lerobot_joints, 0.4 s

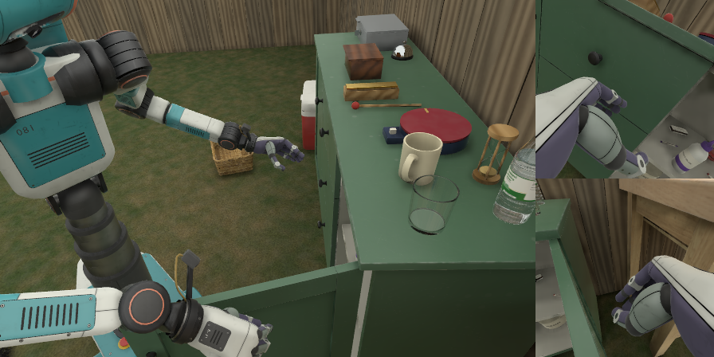R joints 92 22 -115 91 -147 22 -65, 587 102 742, -11 61 -79, 98 17 0, 4, tips 16 36 122, 21 59 122, 4 51 123, -12 52 119, -28 94 102. L joints -47 12 42 102 21 2 96, 181 592 651, 89 0 -45, 1 -100 1, 74, tips 15 -3 122, 21 -92 122, 4 -92 123, -12 -93 119, -28 -92 103. Torso joints 283. Camera 868 -84 1335, -61 50 -61, 68 73 -7
{"right_j1.pos": 91.8, "right_j2.pos": 22.3, "right_j3.pos": -114.6, "right_j4.pos": 90.5, "right_j5.pos": -147.2, "right_j6.pos": 21.9, "right_j7.pos": -65.2, "right_grip.pos": 4, "right_thumb_x.pos": 15.5, "right_thumb_y.pos": 35.7, "right_thumb_z.pos": 122.0, "right_index_x.pos": 21.1, "right_index_y.pos": 58.6, "right_index_z.pos": 122.0, "right_middle_x.pos": 3.9, "right_middle_y.pos": 51.0, "right_middle_z.pos": 122.9, "right_ring_x.pos": -12.3, "right_ring_y.pos": 51.9, "right_ring_z.pos": 119.5, "right_little_x.pos": -28.2, "right_little_y.pos": 94.0, "right_little_z.pos": 102.3, "left_j1.pos": -46.9, "left_j2.pos": 11.5, "left_j3.pos": 42.5, "left_j4.pos": 102.5, "left_j5.pos": 21.2, "left_j6.pos": 1.7, "left_j7.pos": 96.3, "left_grip.pos": 79, "left_thumb_x.pos": 15.3, "left_thumb_y.pos": -3.2, "left_thumb_z.pos": 121.9, "left_index_x.pos": 21.3, "left_index_y.pos": -92.0, "left_index_z.pos": 122.3, "left_middle_x.pos": 4.4, "left_middle_y.pos": -92.2, "left_middle_z.pos": 123.0, "left_ring_x.pos": -12.1, "left_ring_y.pos": -92.8, "left_ring_z.pos": 119.4, "left_little_x.pos": -27.9, "left_little_y.pos": -92.0, "left_little_z.pos": 103.2, "t1.pos": 283.1}

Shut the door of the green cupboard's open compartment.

{"right_j1.pos": 89.9, "right_j2.pos": 22.7, "right_j3.pos": -112.3, "right_j4.pos": 93.3, "right_j5.pos": -149.6, "right_j6.pos": 25.0, "right_j7.pos": -64.0, "right_grip.pos": 0, "right_thumb_x.pos": 15.4, "right_thumb_y.pos": 42.1, "right_thumb_z.pos": 122.0, "right_index_x.pos": 21.1, "right_index_y.pos": 53.4, "right_index_z.pos": 121.0, "right_middle_x.pos": 3.9, "right_middle_y.pos": 50.9, "right_middle_z.pos": 122.9, "right_ring_x.pos": -12.3, "right_ring_y.pos": 51.9, "right_ring_z.pos": 119.5, "right_little_x.pos": -28.1, "right_little_y.pos": 94.2, "right_little_z.pos": 102.3, "left_j1.pos": -46.9, "left_j2.pos": 11.5, "left_j3.pos": 42.5, "left_j4.pos": 102.5, "left_j5.pos": 21.2, "left_j6.pos": 1.7, "left_j7.pos": 96.3, "left_grip.pos": 80, "left_thumb_x.pos": 14.7, "left_thumb_y.pos": -2.3, "left_thumb_z.pos": 121.6, "left_index_x.pos": 21.3, "left_index_y.pos": -92.1, "left_index_z.pos": 122.1, "left_middle_x.pos": 4.4, "left_middle_y.pos": -92.6, "left_middle_z.pos": 122.2, "left_ring_x.pos": -12.0, "left_ring_y.pos": -92.9, "left_ring_z.pos": 119.4, "left_little_x.pos": -28.1, "left_little_y.pos": -91.9, "left_little_z.pos": 102.5, "t1.pos": 283.1}
